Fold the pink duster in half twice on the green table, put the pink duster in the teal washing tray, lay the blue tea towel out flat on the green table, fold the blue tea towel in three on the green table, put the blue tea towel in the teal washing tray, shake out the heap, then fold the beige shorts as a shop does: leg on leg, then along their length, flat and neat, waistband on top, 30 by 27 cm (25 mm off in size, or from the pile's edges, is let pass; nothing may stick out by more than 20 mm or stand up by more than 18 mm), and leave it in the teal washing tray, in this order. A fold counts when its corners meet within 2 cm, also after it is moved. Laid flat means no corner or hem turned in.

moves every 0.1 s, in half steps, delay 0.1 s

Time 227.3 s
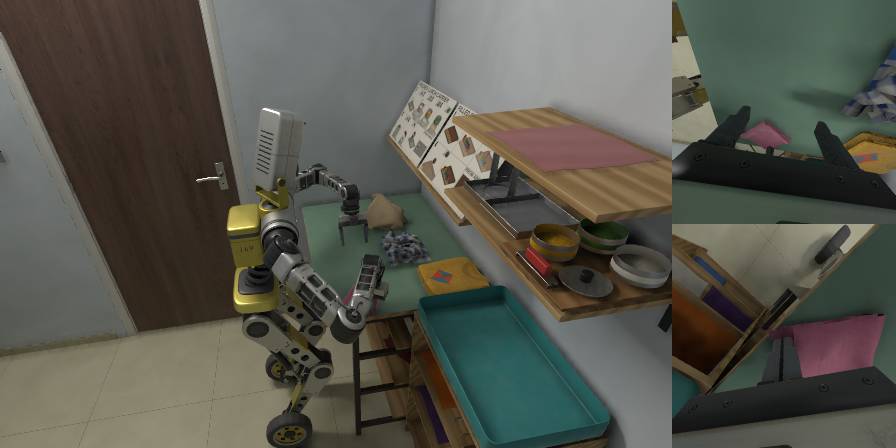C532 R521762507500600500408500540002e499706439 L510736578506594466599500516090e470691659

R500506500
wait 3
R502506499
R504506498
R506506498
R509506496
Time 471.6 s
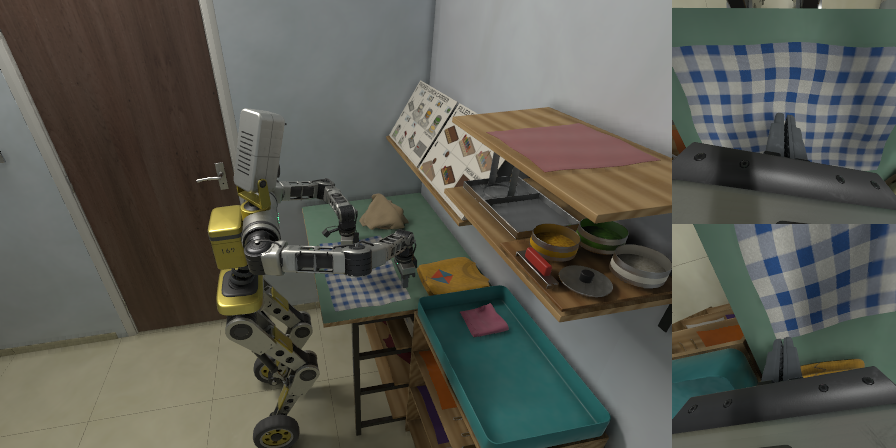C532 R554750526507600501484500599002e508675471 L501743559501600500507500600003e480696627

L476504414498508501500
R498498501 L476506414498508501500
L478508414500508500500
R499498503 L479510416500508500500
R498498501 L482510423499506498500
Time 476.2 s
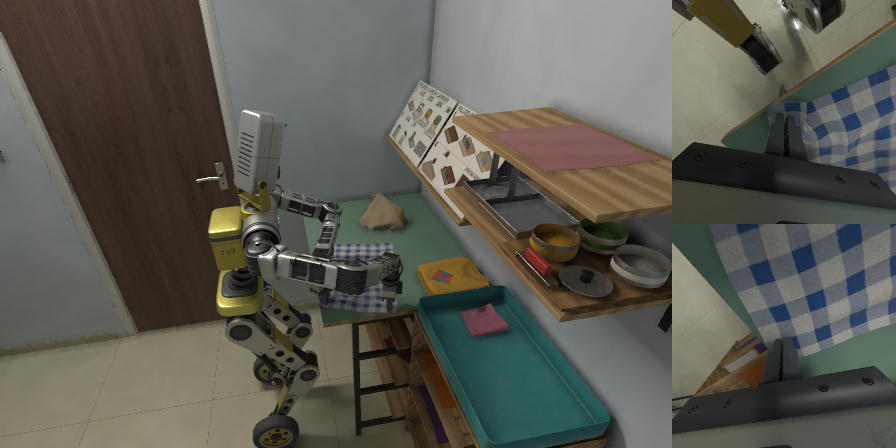C532 R538763510501600501523499597002e502678454 L478763521501600499564500577003e485706593

R472506481499512503500 L483506512501516502500
R476506484499512503500 L486506508503514501500
R479506487499510503500 L488506507503510501500
R483506490498506501500 L490506507501508502500
R488506492498504501500
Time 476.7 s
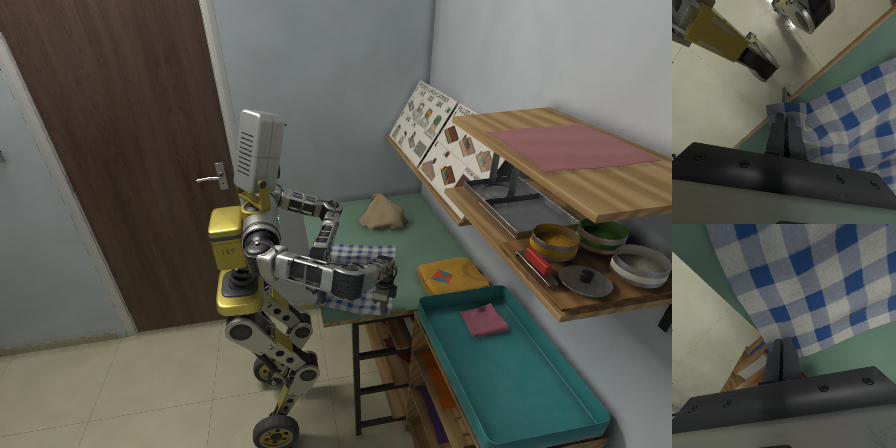C532 R532763507501600501534499594002e500677449 L475763523501600500574500568003e486705594

R493506494499502503500 L495506504
hold
hold
hold
R497494497 L497494503
R497482497498500501506 L497482503503500501504
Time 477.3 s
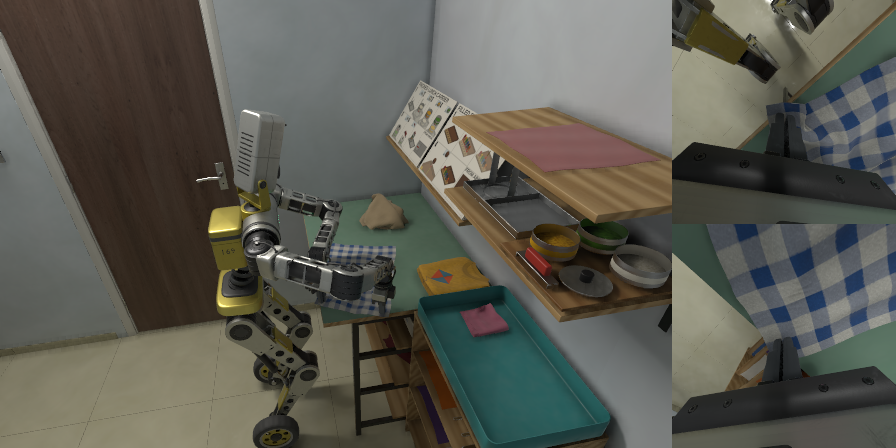C532 R531763506501600501535499594002e500677448 L475763523500600499575500566003e486705595

R500468500504500498500 L498470501
R501464502510500498509 L498464501500504500506
R500468500519498494500 L500466500500508500500
R501474497526498491515 L500472500500508500505
R500478491530498489500 L497476499500510500500
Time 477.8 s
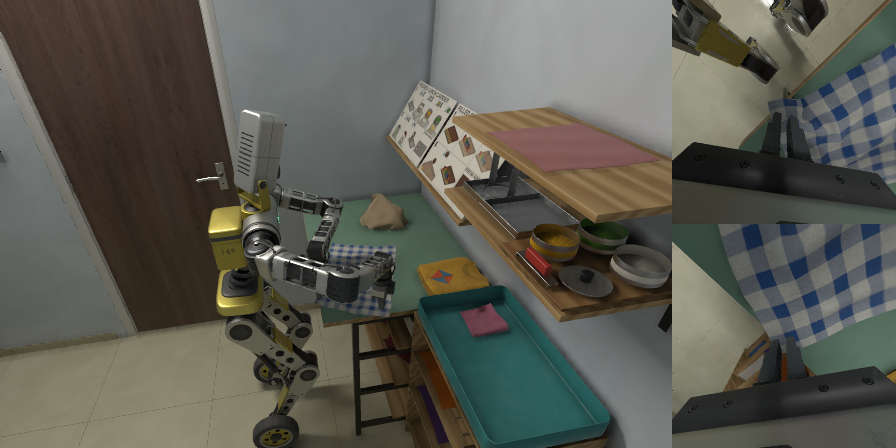C532 R531756506503600508535492593011e496675443 L474756524500600500577500564009e487701595

R498482486530498489506 L498480501500510500505
R496484480532498488500 L496482502500510500500
R496486476531498491505 L496486502500510500503
R497490473528498490500 L496490500500510500500
R496492476525498491500 L496494500500508500500
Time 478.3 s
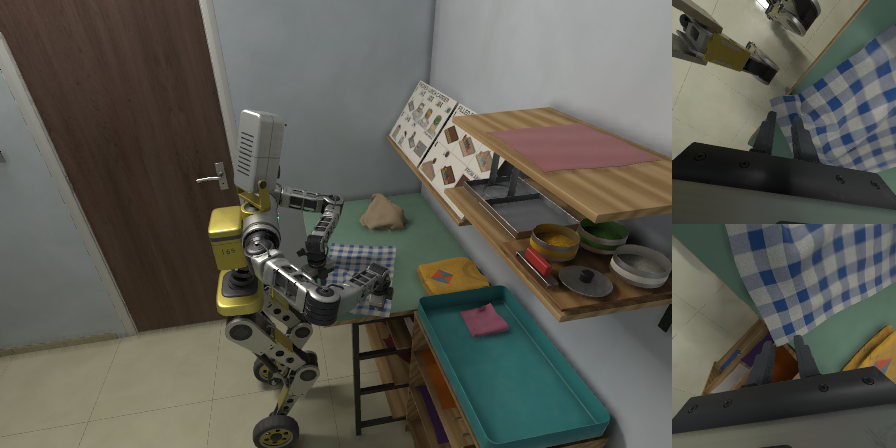C532 R530751501512592536531462587028e482678427 L473750524500600500583500556022e488698595

R496496480519500494500 L497498499500506500500
R497498484514500496500 L498500501500504500500
R498500490
R500500496502500499503 L500500500500500500503
L500500500
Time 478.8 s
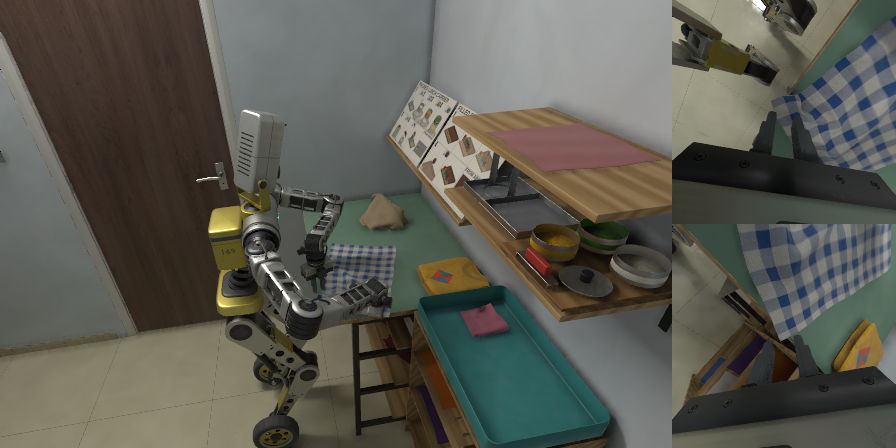C532 R529749496517585550527447580028e472680420 L473749524500600500585500552022e488698594

hold
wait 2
R501500502
R503500501 L503500501 B499500500
R505500502 L505500502 B498500500
R507500501 L507500501 B496500500
